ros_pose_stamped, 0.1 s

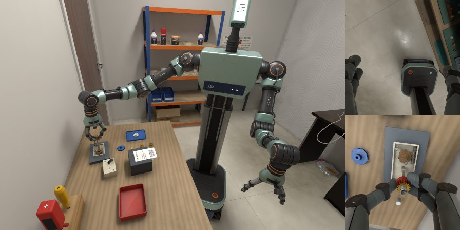R 486 -635 112, 0 0 -100, 74 -67 0, 14, tips 0 -17 145, 12 15 146, -12 14 146. L 551 229 85, 0 0 -100, 0 -100 0, 126, tips 0 75 145, 12 -74 147, -12 -74 147. Base. Camera 1087 -51 724, -83 -21 -52, -28 96 5
right_pose: {position: {x: 0.4864, y: -0.6349, z: 0.1123}, orientation: {x: 0.913, y: 0.407, z: 0.001, w: 0.001}}
right_gripper: {position: 0.0138}
right_thumb: {thumb_x: 0.0000, thumb_y: -0.0167, thumb_z: 0.1448}
right_index: {index_x: 0.0115, index_y: 0.0147, index_z: 0.1462}
right_middle: {middle_x: -0.0115, middle_y: 0.0138, middle_z: 0.1464}
left_pose: {position: {x: 0.5513, y: 0.2290, z: 0.0846}, orientation: {x: -1.000, y: 0.000, z: 0.001, w: 0.001}}
left_gripper: {position: 0.1261}
left_thumb: {thumb_x: 0.0000, thumb_y: 0.0752, thumb_z: 0.1454}
left_index: {index_x: 0.0115, index_y: -0.0741, index_z: 0.1465}
left_middle: {middle_x: -0.0115, middle_y: -0.0741, middle_z: 0.1465}
base: {forward: 0.0000, left: 0.0000, turn_left: 0.000}

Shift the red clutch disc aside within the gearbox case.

right_pose: {position: {x: 0.4867, y: -0.6344, z: 0.1108}, orientation: {x: 0.913, y: 0.407, z: 0.001, w: 0.001}}
right_gripper: {position: 0.0000}
right_thumb: {thumb_x: 0.0000, thumb_y: -0.0100, thumb_z: 0.1422}
right_index: {index_x: 0.0115, index_y: 0.0087, index_z: 0.1442}
right_middle: {middle_x: -0.0115, middle_y: 0.0092, middle_z: 0.1445}
left_pose: {position: {x: 0.5513, y: 0.2292, z: 0.0846}, orientation: {x: -1.000, y: 0.000, z: 0.001, w: 0.000}}
base: {forward: -0.0001, left: 0.0000, turn_left: 0.000}
